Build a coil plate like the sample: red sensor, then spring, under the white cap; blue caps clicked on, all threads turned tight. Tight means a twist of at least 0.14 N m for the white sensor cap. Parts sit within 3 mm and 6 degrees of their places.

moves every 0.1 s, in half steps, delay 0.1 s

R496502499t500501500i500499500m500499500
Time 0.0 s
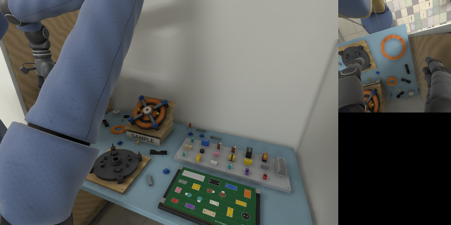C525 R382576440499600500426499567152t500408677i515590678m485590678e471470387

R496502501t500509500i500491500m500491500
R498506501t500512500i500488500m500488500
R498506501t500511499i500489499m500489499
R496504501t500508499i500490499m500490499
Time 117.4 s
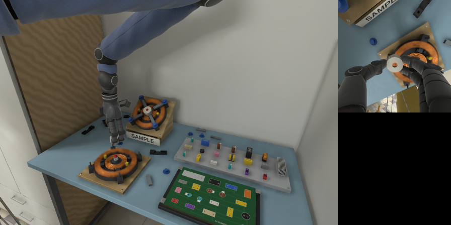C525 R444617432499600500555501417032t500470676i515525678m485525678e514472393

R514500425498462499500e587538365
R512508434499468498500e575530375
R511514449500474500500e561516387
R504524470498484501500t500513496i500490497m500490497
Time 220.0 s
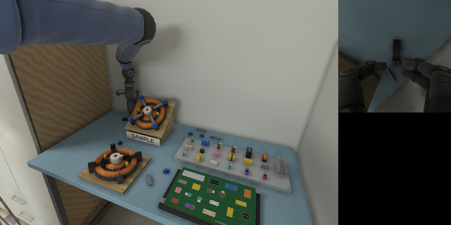C525 R447633524500600498482502598033t500471659i515527660m485526660e467503435

R500510506502500499500
R499510504
R499510502
R499508502
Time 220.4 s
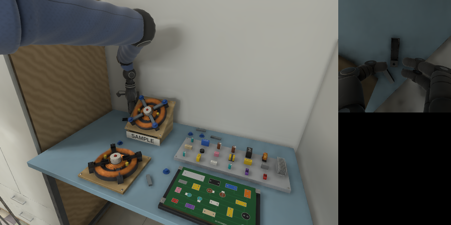C525 R447635525500600499483501598033t500472659i515527660m485527660e467504435

R498506501
R498506501
R498506501
hold
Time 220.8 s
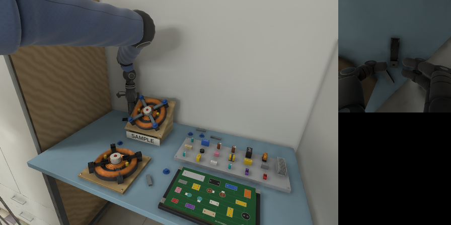C525 R447636526500600500482500598033t500472659i515527660m485527660e466505435

R498504501
R498504501
R498504501
hold
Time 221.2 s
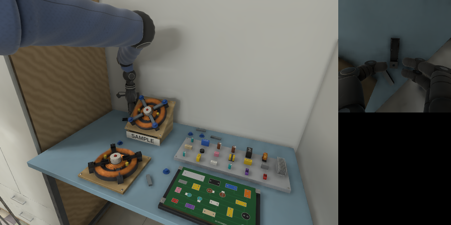C525 R447637525500600500482500598033t500472659i515527660m485527660e466506435

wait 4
R498512501
R498522499500498500500
R496528499
R498526501
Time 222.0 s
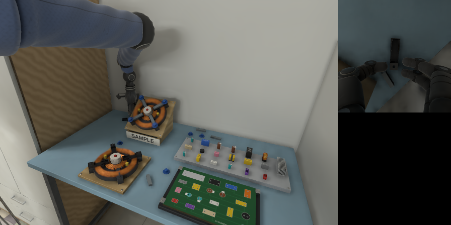C525 R447639525500600500482500598033t500472659i515527660m485527660e466507435

R498520501
R498514501
hold
hold
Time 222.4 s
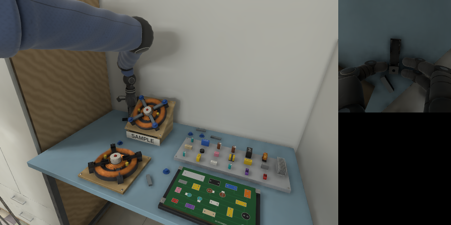C525 R447643525500600500482500598033t500472659i515527660m485527660e465510435

Rt500504500i500496501m500496501
Rt500505500
Ri500495500m500495500
Rt500503500i500495500m500495500
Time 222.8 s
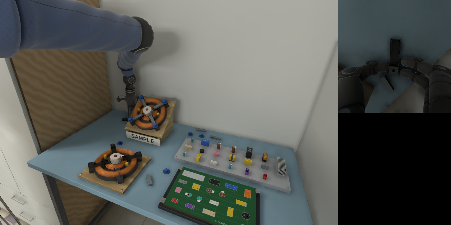C525 R447643525500600500482500598026t500475659i515524660m485524660e465510435

Rt500502500i500495500m500495500
Rt500503500i500495500m500495500
Rt500503500i500495500m500495500
Rt500499500i500500501m500500501
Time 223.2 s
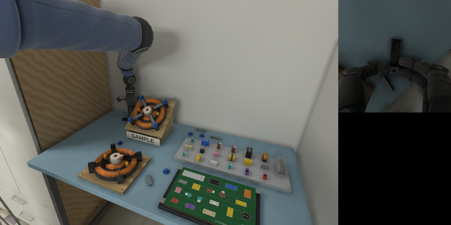C525 R447643525500600500482500598019t500478659i515518660m485519660e465510435

Rt500501498i500499499m500499499
Rt500503497i500498498m500498498
Rt500505497i500497498m500497498
R498498501
R498490501t500505499i500496499m500496499
